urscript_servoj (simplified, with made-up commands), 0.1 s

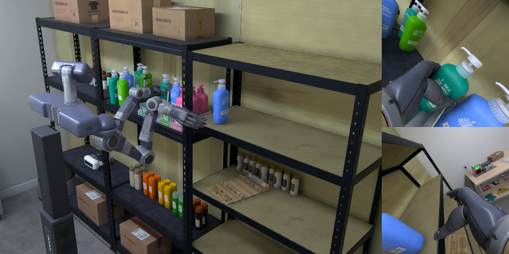R joints -9 58 13 112 -65 -91 82, 503 -408 488, 85 -38 -35, -40 -92 3, 96, tips 11 -13 122, 22 112 122, 4 114 125, -14 113 119, -29 106 101. L joints -14 60 18 74 -21 -52 82, 771 185 441, 86 -46 -23, -48 -88 0, 81, tips 14 0 125, 20 -96 126, 3 -96 125, -14 -97 122, -28 -95 107. Torso joints 831. Base. Camera -736 -1691 1139, 63 68 -37, 74 -68 0
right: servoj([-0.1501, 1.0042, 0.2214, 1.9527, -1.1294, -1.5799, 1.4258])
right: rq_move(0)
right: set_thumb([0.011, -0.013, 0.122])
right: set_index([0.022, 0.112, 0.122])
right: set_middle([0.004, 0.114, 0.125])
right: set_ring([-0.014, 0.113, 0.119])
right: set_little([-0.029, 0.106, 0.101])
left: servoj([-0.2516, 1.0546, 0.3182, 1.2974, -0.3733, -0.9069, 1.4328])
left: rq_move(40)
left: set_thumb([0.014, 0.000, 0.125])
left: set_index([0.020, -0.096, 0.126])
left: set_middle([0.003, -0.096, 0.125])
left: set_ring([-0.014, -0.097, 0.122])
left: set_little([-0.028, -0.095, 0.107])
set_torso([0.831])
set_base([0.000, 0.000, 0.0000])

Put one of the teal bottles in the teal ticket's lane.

right: servoj([-0.1499, 1.0034, 0.2217, 1.9540, -1.1289, -1.5796, 1.4253])
right: set_thumb([0.011, -0.013, 0.123])
right: set_index([0.022, 0.112, 0.121])
right: set_middle([0.004, 0.114, 0.124])
right: set_ring([-0.013, 0.112, 0.119])
right: set_little([-0.030, 0.108, 0.100])
left: servoj([-0.2521, 1.0555, 0.3178, 1.2989, -0.3733, -0.9108, 1.4320])
left: rq_move(80)
left: set_thumb([0.019, -0.045, 0.119])
left: set_index([0.020, -0.076, 0.127])
left: set_middle([0.005, -0.084, 0.124])
left: set_ring([-0.013, -0.090, 0.123])
set_base([0.000, 0.000, -0.0003])
